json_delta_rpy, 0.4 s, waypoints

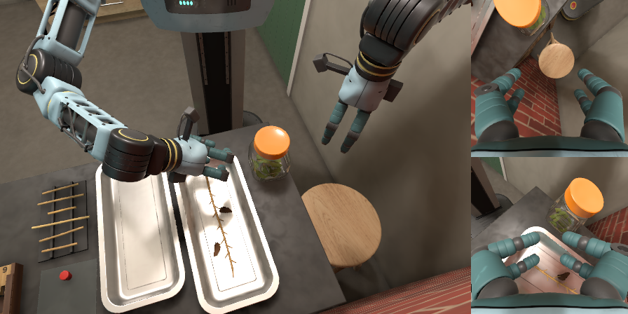R 442 15 96, -37 64 -68, 64 70 31, 27, tips 19 -19 109, 19 24 110, -19 23 109, -19 -23 109. L 438 257 189, 0 -1 -100, -84 54 -1, 84, tips 18 50 131, 19 -50 131, -19 -50 131, -19 50 131. Base. Camera 771 31 635, -52 2 -86, 5 100 0

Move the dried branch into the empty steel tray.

{"right": {"position": {"x": 14.0, "y": -20.7, "z": -5.0}, "rotation": {"roll": -18.6, "pitch": -16.7, "yaw": 25.8}, "grip": 0.14, "thumb": {"thumb_x": 0.0, "thumb_y": 4.0, "thumb_z": 0.0}, "index": {"index_x": 0.0, "index_y": -6.5, "index_z": -1.8}, "middle": {"middle_x": 0.0, "middle_y": -7.2, "middle_z": -1.2}, "ring": {"ring_x": 0.0, "ring_y": 6.7, "ring_z": -1.4}}, "left": {"position": {"x": 0.0, "y": -0.6, "z": -0.3}, "rotation": {"roll": 0.1, "pitch": 0.0, "yaw": 0.0}, "grip": 0.76, "thumb": {"thumb_x": -0.1, "thumb_y": 0.0, "thumb_z": 0.0}, "middle": {"middle_x": 0.0, "middle_y": 0.2, "middle_z": 0.0}, "ring": {"ring_x": 0.0, "ring_y": 0.6, "ring_z": -0.3}}, "base": {"forward": 0.0, "left": -0.4, "turn_left": 0.0}}
